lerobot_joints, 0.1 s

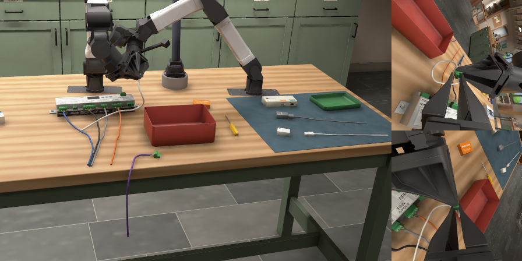R joints 6 1 109 66 51 25, 295 -152 144, -1 64 -77, 31 73 61, 9. L joints 85 38 81 34 155 -70, 272 -144 145, 92 -11 -37, 21 -67 71, 16. Camera 1971 -198 762, -89 13 -43, 12 99 6
{"right_j1.pos": 5.9, "right_j2.pos": 0.9, "right_j3.pos": 109.4, "right_j4.pos": 65.5, "right_j5.pos": 50.5, "right_j6.pos": 25.2, "right_grip.pos": 12, "left_j1.pos": 84.9, "left_j2.pos": 37.6, "left_j3.pos": 81.2, "left_j4.pos": 33.7, "left_j5.pos": 155.1, "left_j6.pos": -69.6, "left_grip.pos": 21}

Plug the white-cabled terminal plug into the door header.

{"right_j1.pos": 5.9, "right_j2.pos": 0.9, "right_j3.pos": 109.4, "right_j4.pos": 65.5, "right_j5.pos": 50.5, "right_j6.pos": 25.2, "right_grip.pos": 0, "left_j1.pos": 86.6, "left_j2.pos": 37.6, "left_j3.pos": 80.1, "left_j4.pos": 38.6, "left_j5.pos": 155.9, "left_j6.pos": -66.0, "left_grip.pos": 21}
